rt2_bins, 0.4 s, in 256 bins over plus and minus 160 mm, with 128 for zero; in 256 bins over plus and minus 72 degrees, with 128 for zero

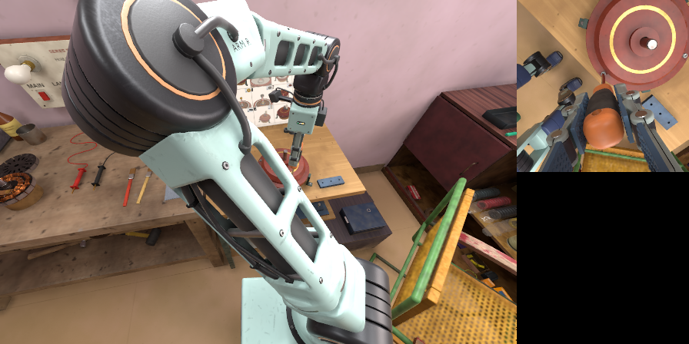R 415 8 219, -1 1 -100, 95 -33 -1, 31. Base. Camera -4 132 668, 62 -2 -78, -4 -100 0

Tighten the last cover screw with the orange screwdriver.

0 128 128 129 129 128 165 253 128 128 128
